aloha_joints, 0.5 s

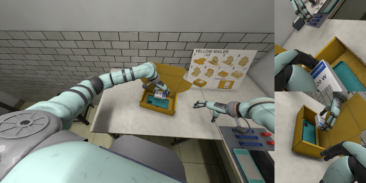R joints 20 71 -24 126 96 -69 10, 377 -238 1004, 0 0 -100, 58 82 0, 81, tips 13 -10 103, 18 89 104, 3 89 105. L joints 56 30 -53 87 99 -76 -10, 461 -4 961, 0 0 -100, -7 100 0, 68, tips 12 -1 104, 18 -81 106, 3 -81 105. Torso joints 337. Base. Head 18 51. Camera 87 23 1459, 56 20 -80, 32 -95 -1
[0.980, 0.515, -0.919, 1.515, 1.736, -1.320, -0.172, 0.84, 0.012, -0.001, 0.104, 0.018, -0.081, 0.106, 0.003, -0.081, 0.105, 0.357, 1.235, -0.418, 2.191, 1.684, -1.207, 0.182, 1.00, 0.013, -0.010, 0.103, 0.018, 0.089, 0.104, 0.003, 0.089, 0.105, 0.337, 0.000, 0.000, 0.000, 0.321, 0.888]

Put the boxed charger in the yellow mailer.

[0.895, 0.454, -0.936, 1.406, 1.660, -1.237, -0.311, 0.65, 0.013, -0.013, 0.105, 0.018, -0.073, 0.107, 0.003, -0.074, 0.105, 0.357, 1.235, -0.418, 2.191, 1.684, -1.207, 0.182, 1.00, 0.013, -0.011, 0.104, 0.018, 0.090, 0.104, 0.003, 0.090, 0.105, 0.337, 0.000, 0.000, 0.000, 0.320, 0.887]
